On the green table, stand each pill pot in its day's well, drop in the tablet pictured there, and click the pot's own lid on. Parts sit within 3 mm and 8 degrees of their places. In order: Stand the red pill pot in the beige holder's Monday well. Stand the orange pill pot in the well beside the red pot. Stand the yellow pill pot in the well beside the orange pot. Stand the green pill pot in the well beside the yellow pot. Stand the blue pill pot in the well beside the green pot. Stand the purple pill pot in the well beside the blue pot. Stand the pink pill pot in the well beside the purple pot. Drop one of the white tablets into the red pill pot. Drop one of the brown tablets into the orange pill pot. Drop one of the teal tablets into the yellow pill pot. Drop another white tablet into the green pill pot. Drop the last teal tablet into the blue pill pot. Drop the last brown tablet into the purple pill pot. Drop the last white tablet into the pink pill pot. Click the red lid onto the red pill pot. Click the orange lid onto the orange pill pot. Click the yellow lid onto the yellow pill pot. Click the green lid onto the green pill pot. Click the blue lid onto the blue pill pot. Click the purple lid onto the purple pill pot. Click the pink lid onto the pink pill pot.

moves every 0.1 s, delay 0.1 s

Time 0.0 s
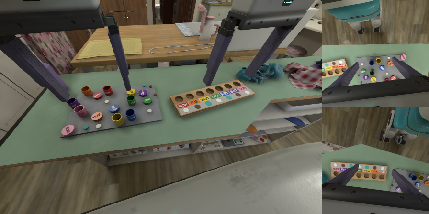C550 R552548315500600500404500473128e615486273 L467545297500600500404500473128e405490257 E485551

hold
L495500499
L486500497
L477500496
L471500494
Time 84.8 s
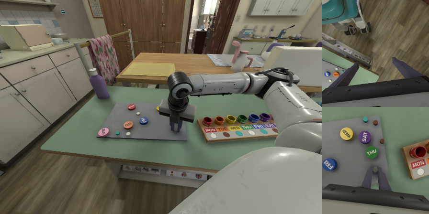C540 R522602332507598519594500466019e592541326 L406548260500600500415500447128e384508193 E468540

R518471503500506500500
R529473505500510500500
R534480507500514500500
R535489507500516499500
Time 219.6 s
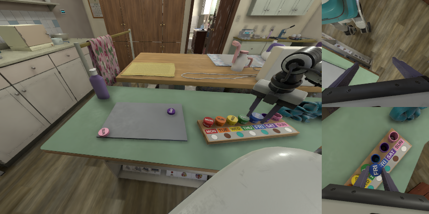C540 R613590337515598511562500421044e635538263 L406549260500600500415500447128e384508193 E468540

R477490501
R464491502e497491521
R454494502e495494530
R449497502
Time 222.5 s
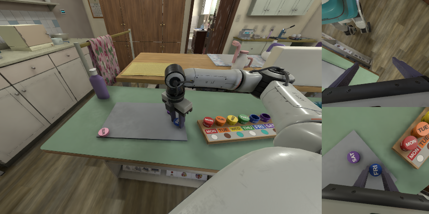C540 R525604341515598511562500421044e589542327 L406549260500600500415500447128e384508193 E468540

R500500500
hold
R500500500500500500517
hold
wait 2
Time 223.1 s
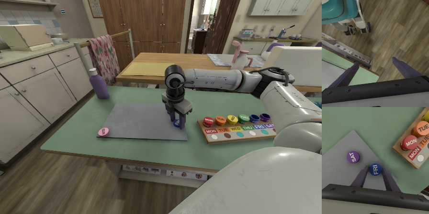C540 R525604340515598511562500421061e589542327 L406549260500600500415500447128e384508193 E468540

hold
R502492500
R505479501
R516472501
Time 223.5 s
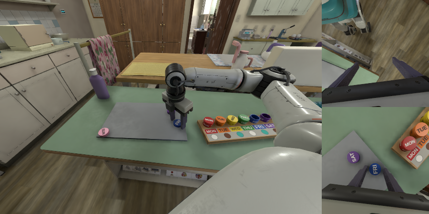C540 R526600341515598512562500422061e590540327 L406549260500600500415500447128e384508193 E468540

R530471501500500500489
R542476502
R549484502
R552493502
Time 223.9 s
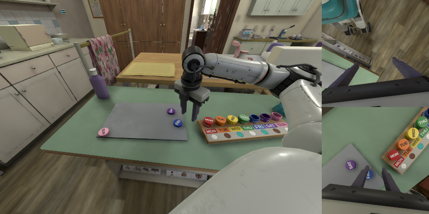C540 R543590341515598512562500422050e605538318 L406549260500600500415500447128e384508193 E468540

R553497502
R553499502
R553500502
R553501502
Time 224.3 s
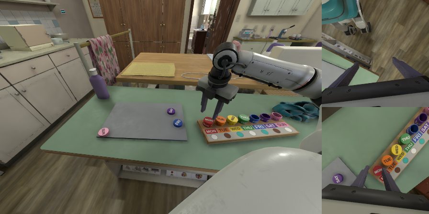C540 R566589342515598512562500422050e622538301 L406549260500600500415500447128e384508193 E468540

R553501502
R553500502e521502460
R553499502e517503462
R552500502e514503465
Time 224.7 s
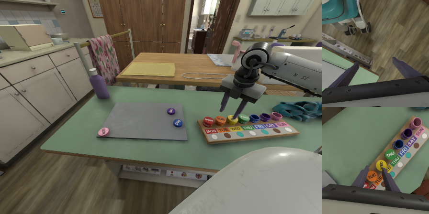C540 R590589343515598511562500422050e631538283 L406549260500600500415500447128e384508193 E468540

R552500502e510502468
R551500502e507502472
R548500502e505501476
R540503502e503501482
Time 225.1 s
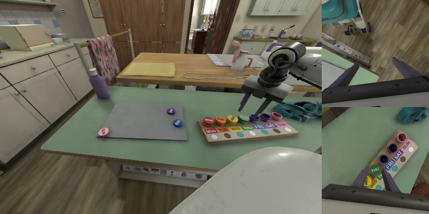C540 R612589344514598511562500422050e634539271 L406549260500600500415500447128e384508193 E468540

R529507501
R517510500
R506512500
R501510500
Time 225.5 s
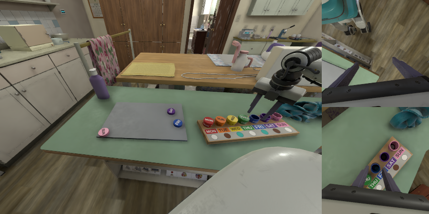C540 R620593344515598511562500422050e635539267 L406549260500600500415500447128e384508193 E468540

hold
hold
R500501500
R500506501
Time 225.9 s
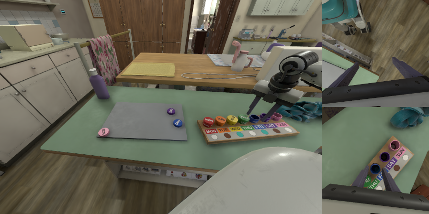C540 R620595344515598512562500422050e635539266 L406549260500600500415500447128e384508193 E468540

R500511500
R500511500
R499507500
R499503500
